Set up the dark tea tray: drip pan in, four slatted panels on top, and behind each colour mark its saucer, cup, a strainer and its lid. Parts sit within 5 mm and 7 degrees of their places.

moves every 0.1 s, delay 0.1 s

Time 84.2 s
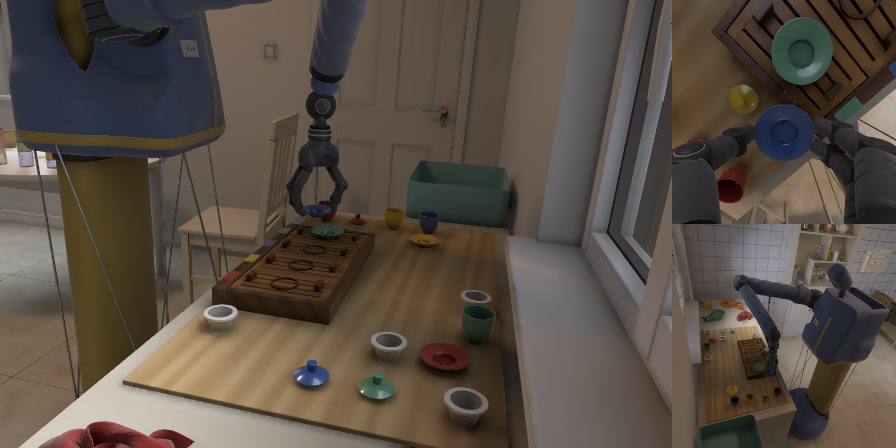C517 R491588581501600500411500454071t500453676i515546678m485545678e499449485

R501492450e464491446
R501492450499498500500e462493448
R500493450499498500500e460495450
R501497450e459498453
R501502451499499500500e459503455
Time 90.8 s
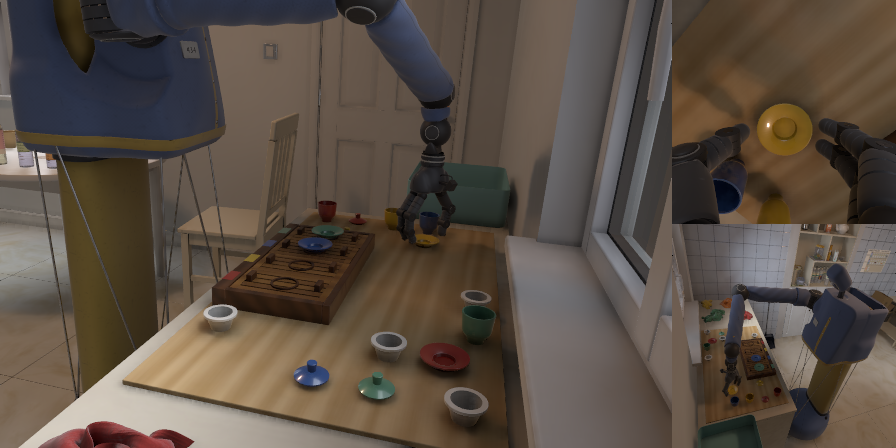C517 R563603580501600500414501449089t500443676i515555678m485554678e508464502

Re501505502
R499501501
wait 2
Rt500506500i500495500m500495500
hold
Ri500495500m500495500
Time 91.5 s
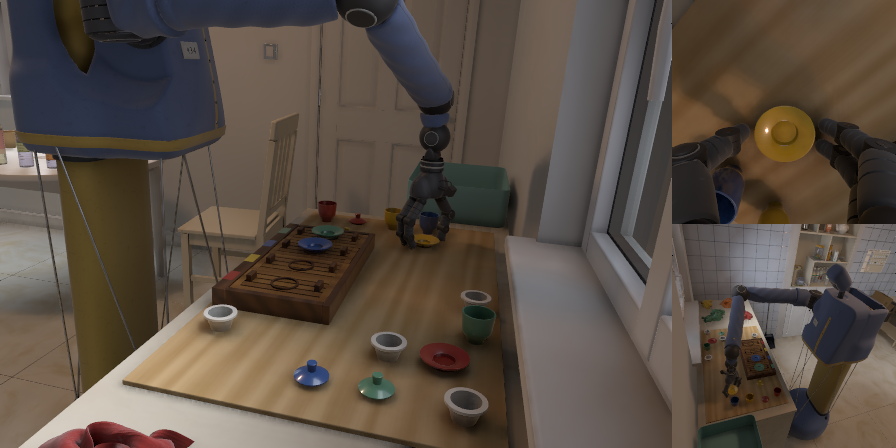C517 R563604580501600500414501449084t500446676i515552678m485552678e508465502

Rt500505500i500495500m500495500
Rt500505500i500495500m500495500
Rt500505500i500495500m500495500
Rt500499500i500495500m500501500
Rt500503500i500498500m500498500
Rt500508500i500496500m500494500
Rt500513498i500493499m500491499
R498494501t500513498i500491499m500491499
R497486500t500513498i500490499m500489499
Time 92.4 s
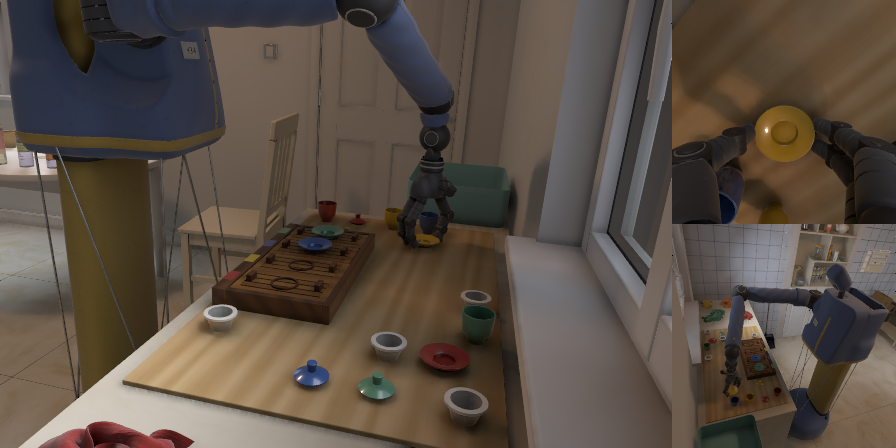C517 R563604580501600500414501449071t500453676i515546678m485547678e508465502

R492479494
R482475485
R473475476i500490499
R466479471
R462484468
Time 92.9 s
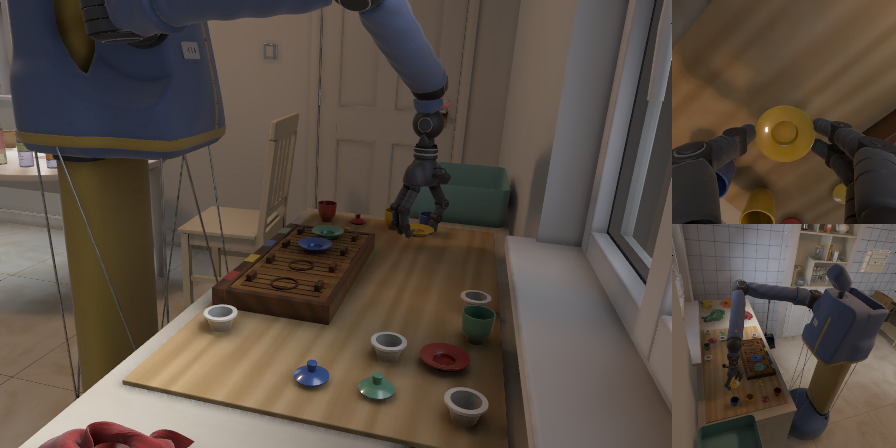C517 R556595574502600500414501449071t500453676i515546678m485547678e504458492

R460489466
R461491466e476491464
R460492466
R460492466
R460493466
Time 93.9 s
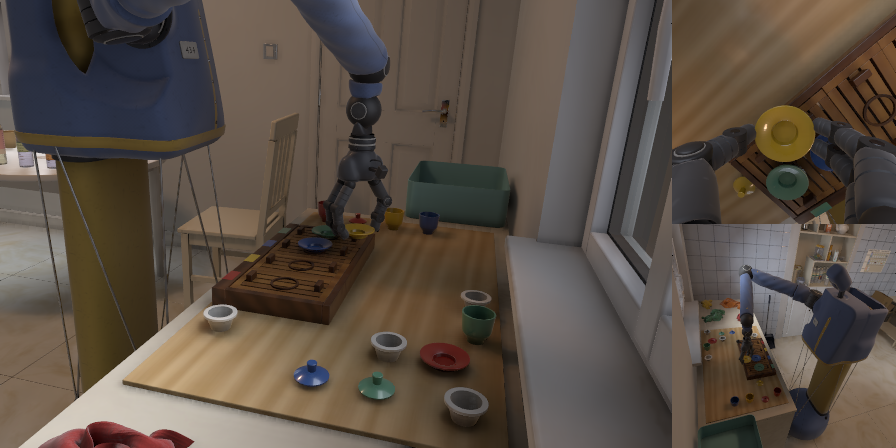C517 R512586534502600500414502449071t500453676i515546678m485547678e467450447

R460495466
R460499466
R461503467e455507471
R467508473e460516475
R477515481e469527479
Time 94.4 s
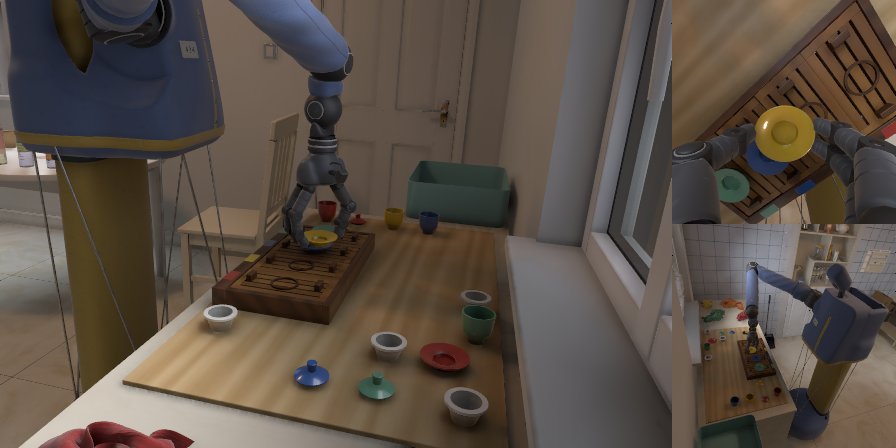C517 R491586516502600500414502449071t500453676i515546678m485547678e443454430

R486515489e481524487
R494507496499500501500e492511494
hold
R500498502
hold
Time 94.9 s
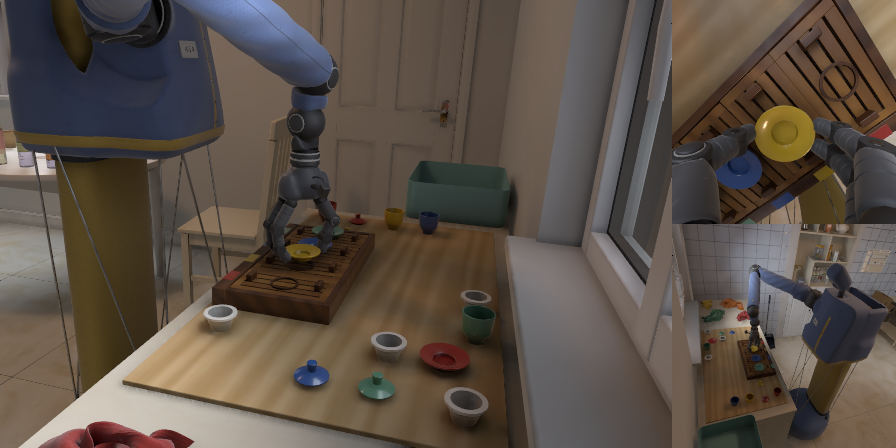C517 R486591511501600499414500449071t500453676i515546678m485547678e439459427

hold
hold
R499504500
R499510500
R499510501
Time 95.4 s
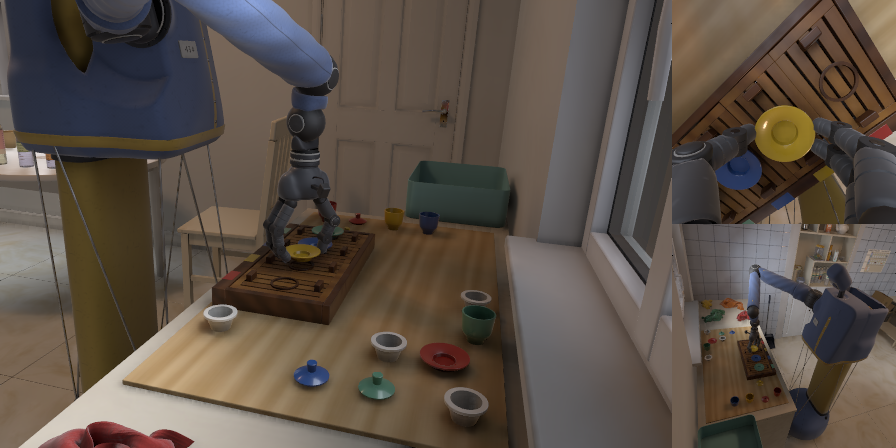C517 R486592511501600499414500449071t500453676i515546678m485547678e439460427

R499507501
hold
hold
R499499502
hold
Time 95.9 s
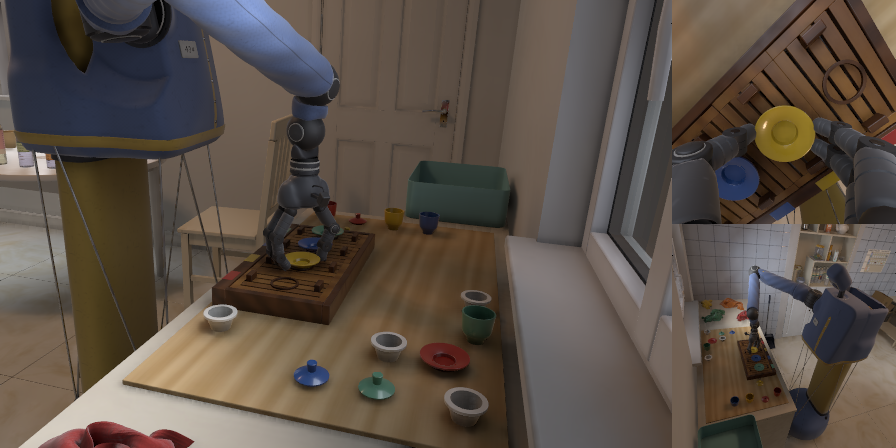C517 R486595511501600499414500449071t500453676i515546678m485547678e440462427

Rt500509499i500492499m500492499
Rt500503500i500497500m500497500
Rt500499500i500501500m500501500
Rt500498500i500502500m500502500
Rt500497500i500503500m500503500
Rt500496500i500504500m500504500
Rt500492500i500507500m500507500
Rt500494500m500505500
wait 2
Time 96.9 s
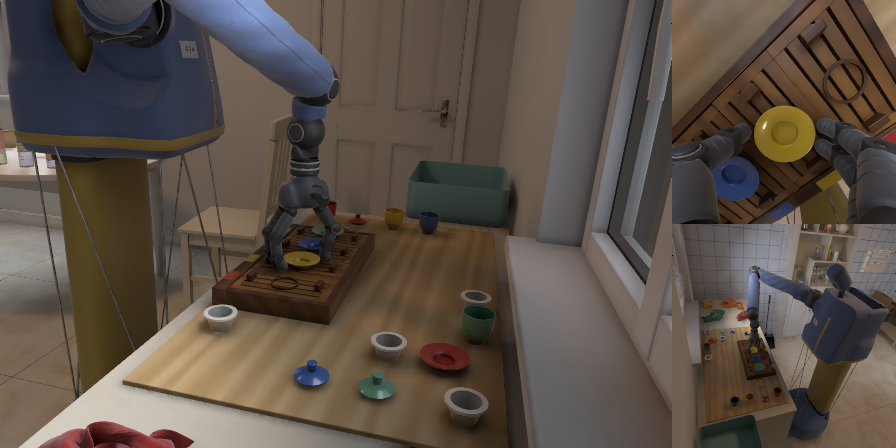C517 R486595511501600499414500449088t500444677i515554678m485555678e440462427

R499497501
R500487500
R503476496
R513474484
R524479471500499500500e477490490
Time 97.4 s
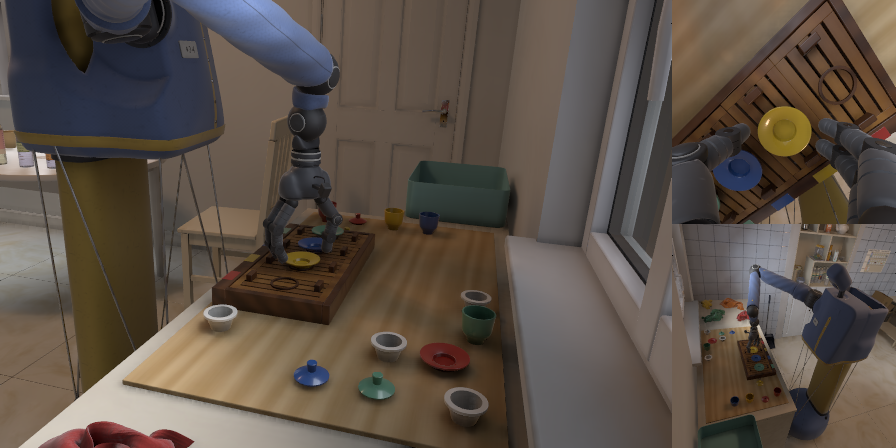C517 R488588508501600499414500449089t500444677i515555678m485555678e436459425

R532486462e479493491
R535491459500499500500e485496494
R535495459500499500500e490499496
R535497459e495500498
R535499459499499499500e500501500
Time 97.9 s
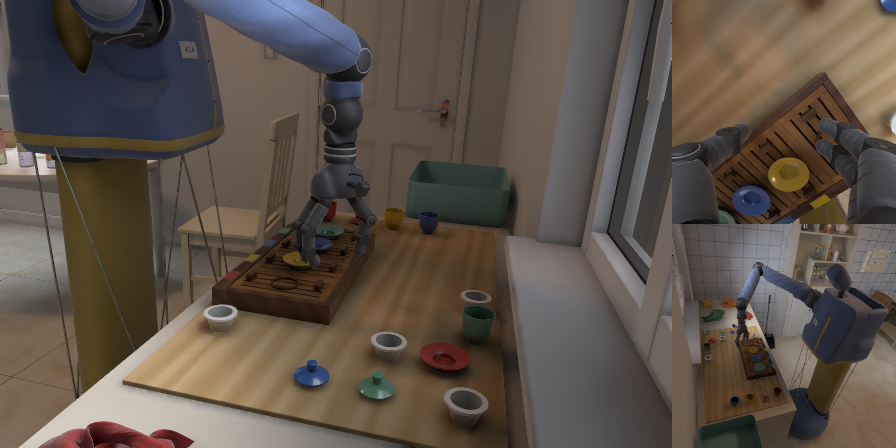C517 R507584486500600501415501447089t500444677i515555678m485555678e429456423

R535499458499498499500e504501502
R534499458e505501502
R535498458499499499500
R535498459499499499500
R535499459499499499500
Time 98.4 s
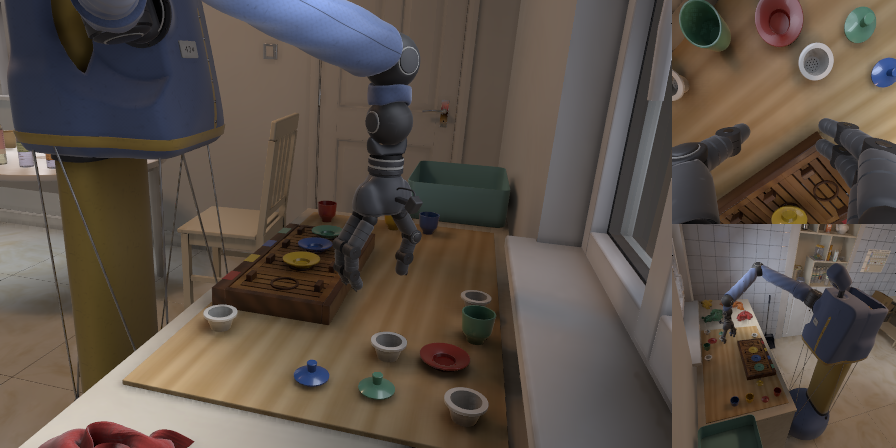C517 R526584462500600501417501445089t500444677i515555678m485555678e433456424

R536499458499498499500
R535500459e521500510
R534505460499499499500e524501512
R532510464
R523518473498499499500e523518510
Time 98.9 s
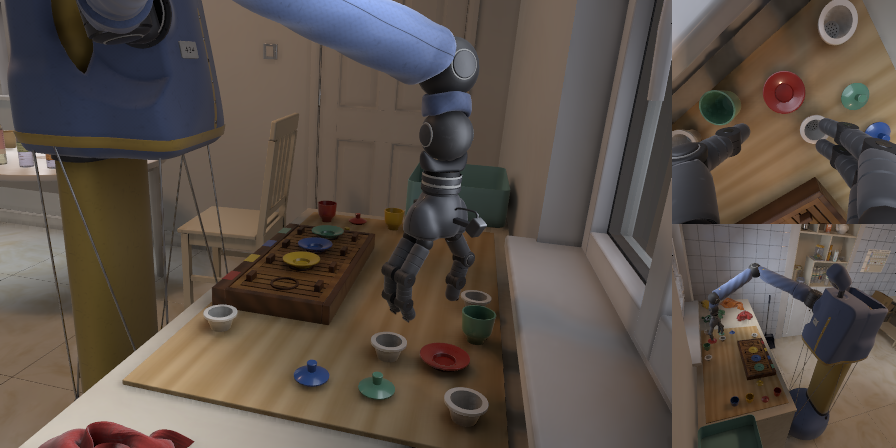C517 R543586442500600501418501443089t500444677i515555678m485555678e441456428

R514521484e513526504
R505515494e507520502
R500505499e503510501
hold
hold
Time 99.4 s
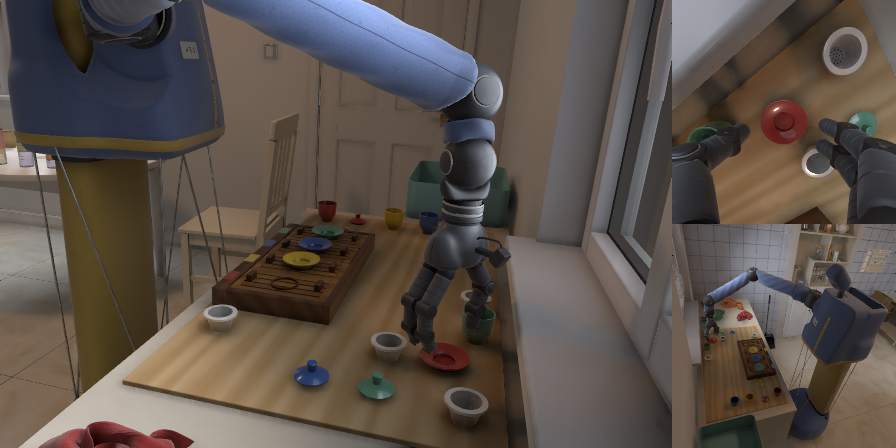C517 R549593435501600500418500442089t500444677i515555678m485555678e447463431

hold
hold
hold
hold
R500506502500499500500
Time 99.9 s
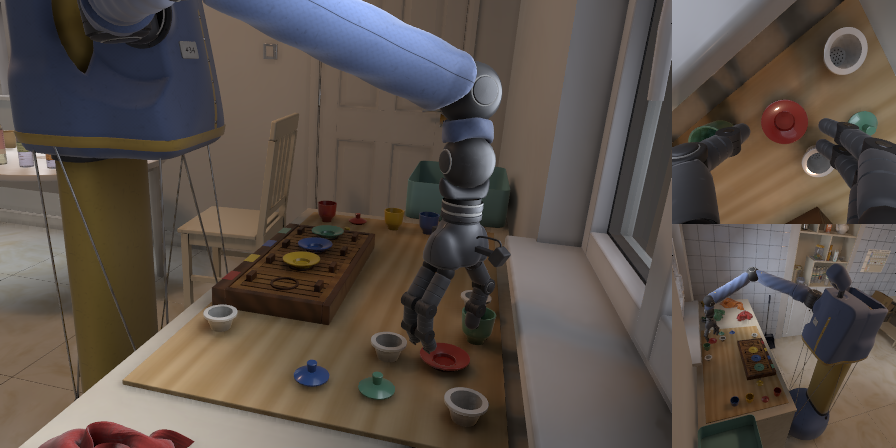C517 R549593435501600499418501442089t500444677i515555678m485555678e447463430

R501514502
R500519501
R499518500
R499515501
R499510502
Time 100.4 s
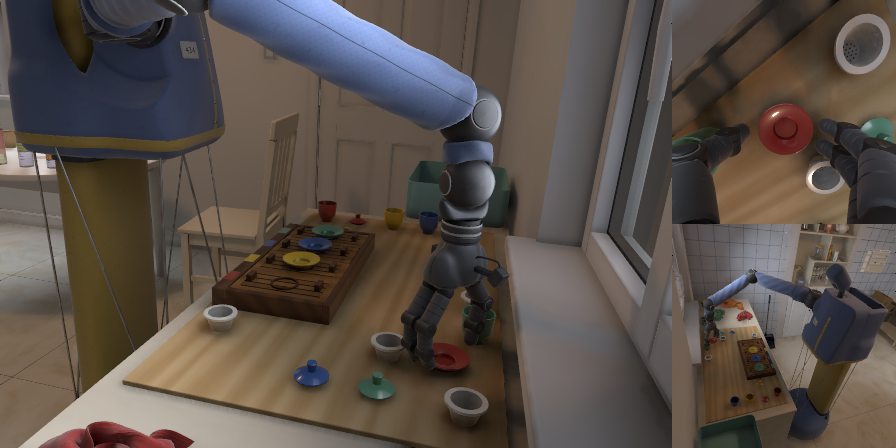C517 R549602435501600499419500442089t500444677i515555678m485555678e449467431

R498505502
R499500501
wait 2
Rt500504500i500496500m500496500
Rt500505500i500495500m500495500
Rt500505500i500495500
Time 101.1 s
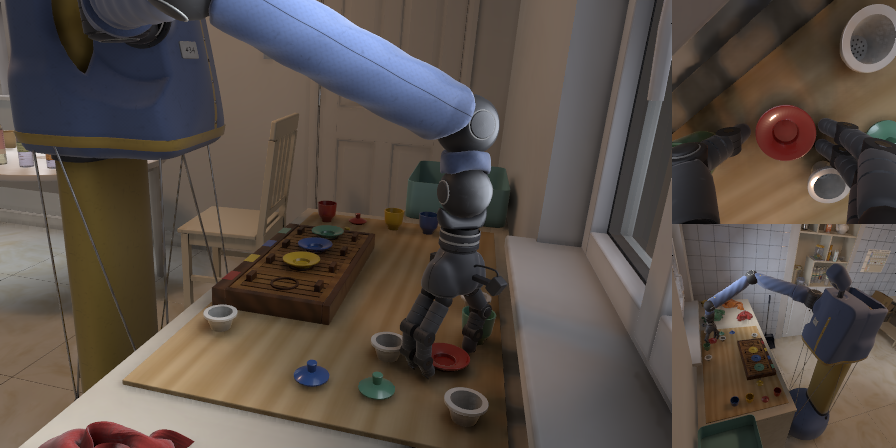C517 R549604435501600499419501442083t500447677i515552678m485552678e450469432

Rt500505500i500495500m500495500
Rt500505500i500495500m500495500
Rt500505500i500495500m500495500
Rt500501500i500495500m500495500
Rt500502500i500498500m500498500
Rt500507499i500496499m500495499
Rt500513498i500493499m500492499
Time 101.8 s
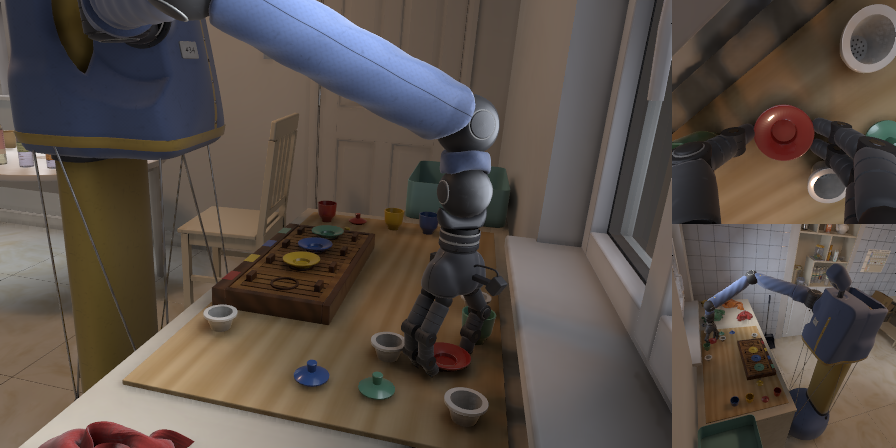C517 R549604435501600499419501442073t500451677i515546678m485547678e450469432

R499496501t500513498i500492499
R499488502t500514498i500490499m500490499
R497478503
R490468507500501500500
R481464513500502500500
R469469523500503501500e475486488
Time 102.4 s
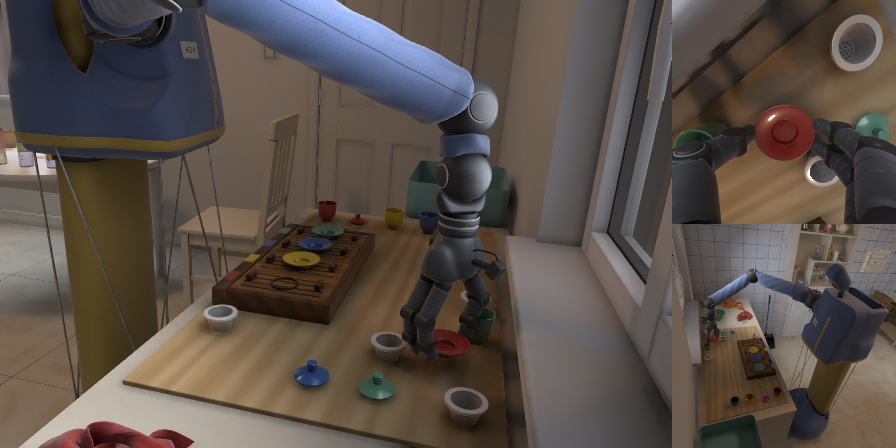C517 R546594437502600499418501442071t500453676i515546678m485547678e443464428

R459480530500503501500e472491487
R454490534500503501500
R453495535501503501500
R453497535501503501500
R453497535501503501500e474503490
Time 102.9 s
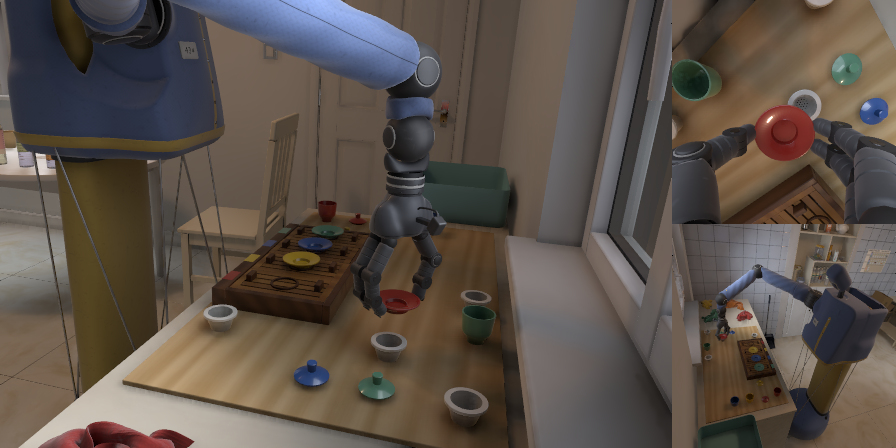C517 R524587453502600499415501447071t500453676i515546678m485547678e426462421

R452497536501503501500e475503491
R452497536500503501500e475504491
R452498535500503501500e478506493
R452498535501503501500e479505494
R454499535501503501500
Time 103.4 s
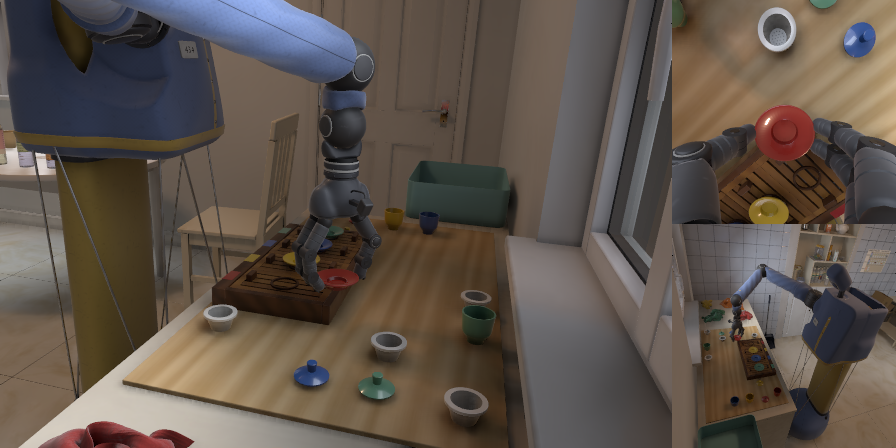C517 R499586472502600499412501452071t500453676i515546678m485547678e413463416

R456501533501503501500
R461504529501503501500
R469505522
R483504513
hold
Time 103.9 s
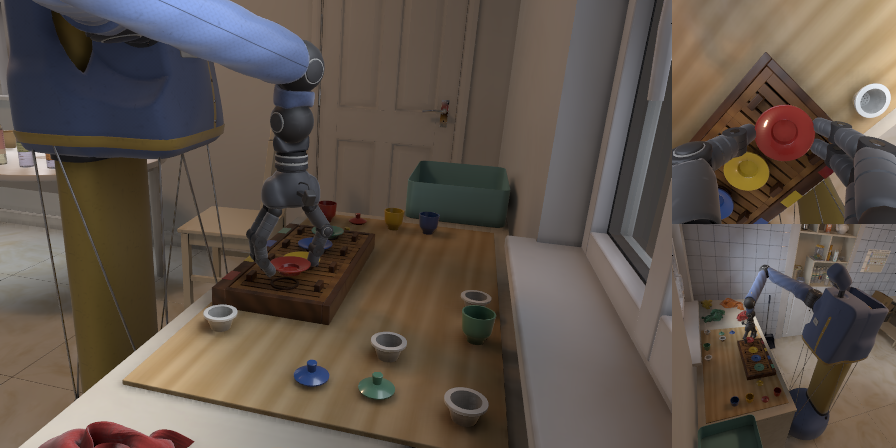C517 R480588486501600499410501456071t500453676i515546678m485547678e408466415

hold
hold
hold
R498506501500501500500
R498514502e503504501
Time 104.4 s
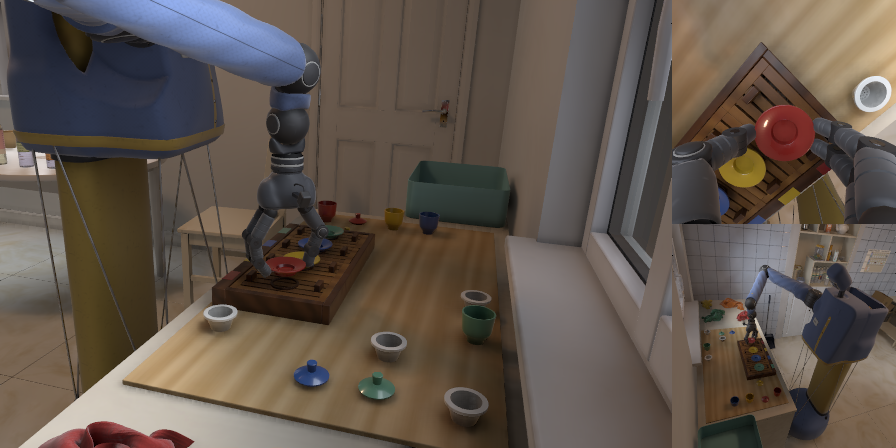C517 R479589486501600500410501456071t500453676i515546678m485547678e408466415

R499515502
R500510501
R499504501
hold
hold
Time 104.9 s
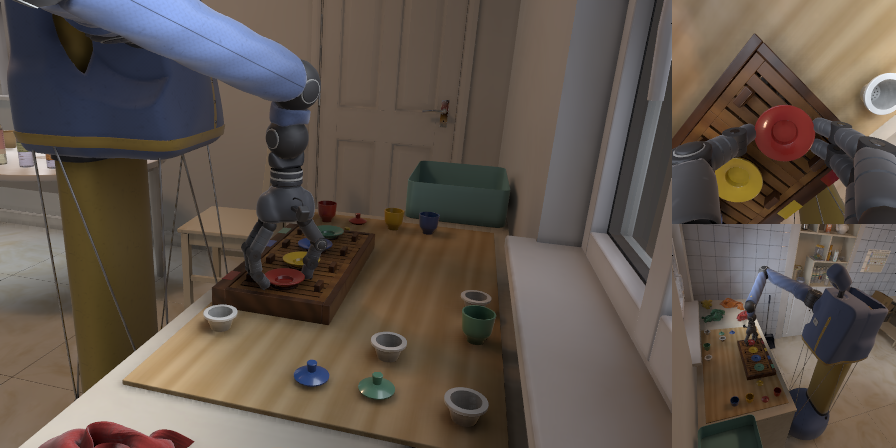C517 R479595486501600500410501457071t500453676i515546678m485547678e410468415

Rt500510499i500493499m500492499
R500499501t500503500i500497500m500497500
Rt500499500i500501500m500501500
Rt500498500i500502500m500502500
R499499501499501500500t500497500i500503500m500503500
Rt500496500i500504500m500504500
R499499502500500500500t500495500i500505500m500505500
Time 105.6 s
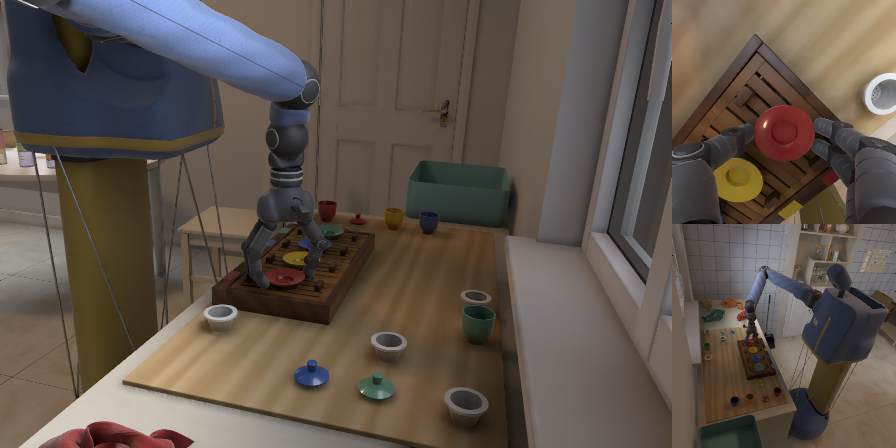C517 R479595486501600499410500457077t500450676i515549678m485549678e410468416

Rm500503500
hold
hold
R500497501
R500489501
R499481501
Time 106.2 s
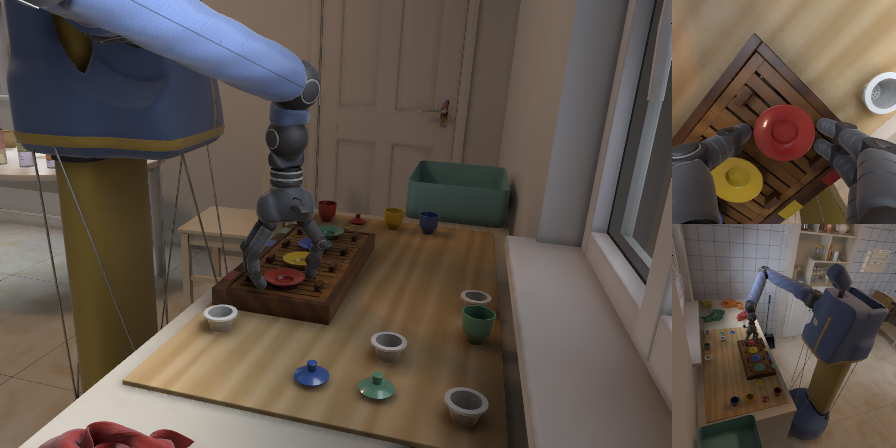C517 R479595486501600500410500457085t500446676i515553678m485553678e409468415

R499485501
hold
hold
hold
hold
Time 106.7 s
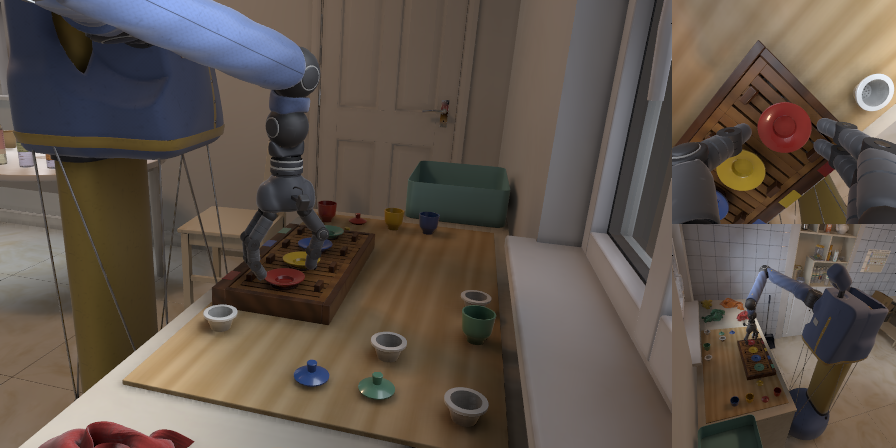C517 R479590486501600500410500457085t500445676i515553678m485553678e409467415

R504489500500504500500t500505500i500496500m500496500
R510481498500509500500i500495500m500495500
R517481495500514500500t500505500i500495500m500495500e504492502
R523487493500517500500t500505500i500495500m500495500e511491504
R527491491499519500500t500503500i500498500m500498500e514493504
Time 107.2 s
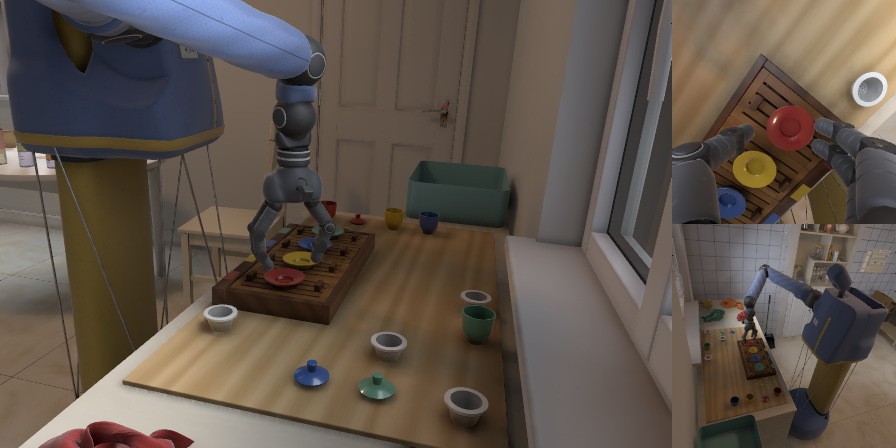C517 R485585484501600500404501471075t500451676i515548678m485548678e411463416

R528494491500519500500t500507500i500495500m500495500
R528496491500519500500t500502500i500498500m500498500
R528496492500518500500t500506499i500494499m500494499
R528496492499518500500t500498500i500501500m500501500
R527497492499519500500i500501500m500501500
